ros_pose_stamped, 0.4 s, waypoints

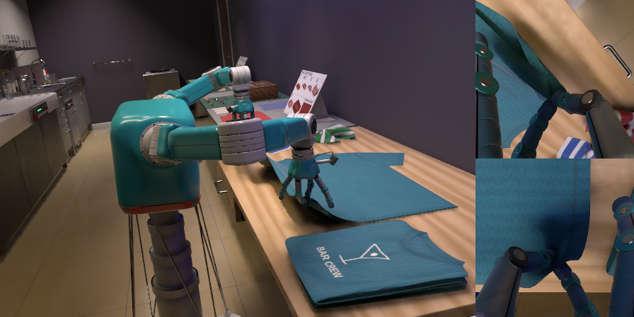R 402 -340 883, 0 1 -100, -72 -70 0, 0, tips 0 -6 120, 76 0 122, 0 6 118, -75 0 122. L 351 190 980, -1 1 -100, -100 1 1, 0, tips 0 6 121, 83 0 119, 0 -6 121, -75 0 122. Base. Camera 55 -1403 1357, 15 95 -29, 98 -19 -11
right_pose: {position: {x: 0.4025, y: -0.3402, z: 0.8832}, orientation: {x: -0.922, y: 0.388, z: 0.004, w: 0.003}}
right_gripper: {position: 0.0000}
right_thumb: {thumb_x: 0.0000, thumb_y: -0.0062, thumb_z: 0.1199}
right_index: {index_x: 0.0755, index_y: 0.0000, index_z: 0.1221}
right_middle: {middle_x: 0.0000, middle_y: 0.0055, middle_z: 0.1185}
right_ring: {ring_x: -0.0752, ring_y: 0.0000, ring_z: 0.1220}
left_pose: {position: {x: 0.3508, y: 0.1899, z: 0.9800}, orientation: {x: -0.705, y: 0.709, z: 0.007, w: 0.002}}
left_gripper: {position: 0.0000}
left_thumb: {thumb_x: 0.0000, thumb_y: 0.0055, thumb_z: 0.1210}
left_index: {index_x: 0.0830, index_y: 0.0000, index_z: 0.1188}
left_middle: {middle_x: 0.0000, middle_y: -0.0063, middle_z: 0.1206}
left_ring: {ring_x: -0.0753, ring_y: 0.0000, ring_z: 0.1217}
base: {forward: 0.0000, left: 0.0000, turn_left: 0.000}

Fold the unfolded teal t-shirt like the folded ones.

right_pose: {position: {x: 0.4010, y: -0.3404, z: 0.8841}, orientation: {x: -0.922, y: 0.388, z: 0.002, w: 0.003}}
right_thumb: {thumb_x: 0.0000, thumb_y: 0.0153, thumb_z: 0.1028}
right_index: {index_x: 0.0760, index_y: 0.0000, index_z: 0.1213}
right_middle: {middle_x: 0.0000, middle_y: -0.0226, middle_z: 0.0929}
right_ring: {ring_x: -0.0752, ring_y: 0.0000, ring_z: 0.1221}
left_pose: {position: {x: 0.3491, y: 0.1901, z: 0.9809}, orientation: {x: -0.705, y: 0.709, z: 0.006, w: 0.003}}
left_thumb: {thumb_x: 0.0000, thumb_y: -0.0179, thumb_z: 0.1013}
left_index: {index_x: 0.0847, index_y: 0.0000, index_z: 0.1176}
left_middle: {middle_x: 0.0000, middle_y: 0.0266, middle_z: 0.0888}
left_ring: {ring_x: -0.0751, ring_y: 0.0000, ring_z: 0.1214}
base: {forward: -0.0883, left: 0.0000, turn_left: 0.000}
